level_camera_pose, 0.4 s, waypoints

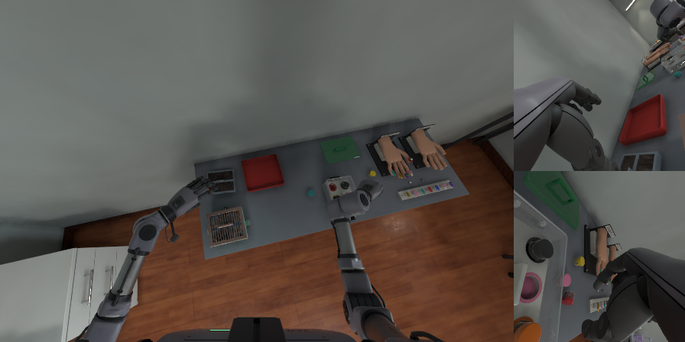R 489 770 186, 59 78 -19, 44 -11 89, 28, tips 15 17 124, 23 76 125, 5 43 73, -11 40 65, -27 38 58. L -206 708 169, 38 81 45, -65 58 -50, 96, tips 15 12 123, 26 -105 124, 5 -106 125, -16 -106 122, -40 -102 103. Base. Head 0 69. Camera 898, 0 93 36, 100 0 0
R622692297559578481544489589028t500500500i500500500m500500500r500500500l500500500 L448677292538581545435558450096t500500500i500500500m500500500r500500500l500500500 B500500500 E500500

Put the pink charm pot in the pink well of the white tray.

R635697310555584498519489598028m500500501l500500501 L449677292 E501497
